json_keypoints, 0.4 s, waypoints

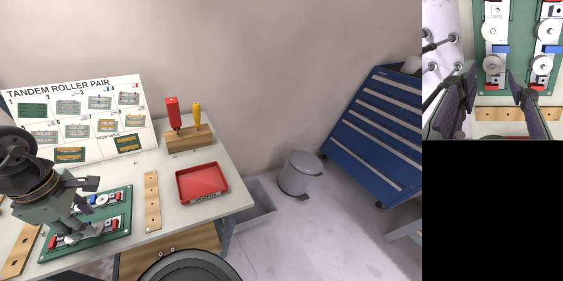R 472 217 88, 0 1 -100, 100 0 0, 42. Base. Head -18 43. Camera 235 -27 487, 70 -23 -68, -31 -95 0
{"arm": {"points": [471.2, 215.9, 208.0, 440.5, 216.5, 87.9, 502.7, 216.8, 88.1]}, "base": [0.0, 0.0, 0.000], "head": [-0.313, 0.742]}

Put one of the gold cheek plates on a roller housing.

{"arm": {"points": [471.6, 217.0, 208.0, 440.8, 217.4, 87.9, 503.0, 217.7, 88.0]}, "base": [10.8, 32.3, 0.055]}
